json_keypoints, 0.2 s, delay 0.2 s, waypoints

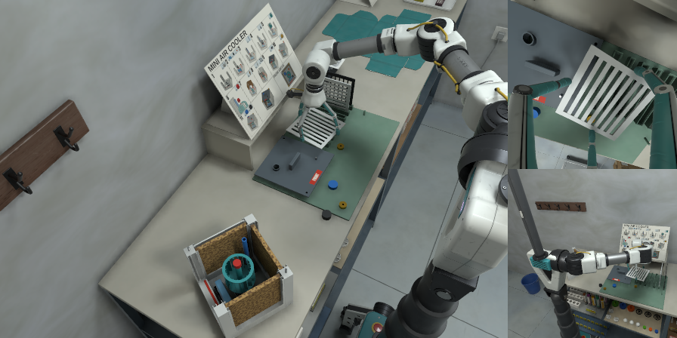R 563 -425 89, 1 2 -100, -18 -98 -2, 153, tips 0 -54 199, 84 49 198, -85 48 198. Base. Camera 148 586 1217, 36 -52 -78, -87 -49 -7
{"arm": {"points": [561.6, -428.0, 209.4, 578.1, -340.3, 91.4, 547.5, -510.6, 87.5], "thumb": [0.0, -53.8, 198.9], "index": [84.2, 48.7, 198.2], "middle": [-85.1, 48.2, 198.3]}, "base": [0.0, 0.0, 0.000]}

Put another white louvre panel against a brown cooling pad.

{"arm": {"points": [560.5, -437.4, 218.8, 612.5, -373.4, 101.1, 514.8, -497.8, 96.6], "thumb": [0.0, -49.9, 198.6], "index": [71.1, 45.7, 201.9], "middle": [-70.9, 44.1, 202.4]}, "base": [-0.1, -0.1, 0.000]}
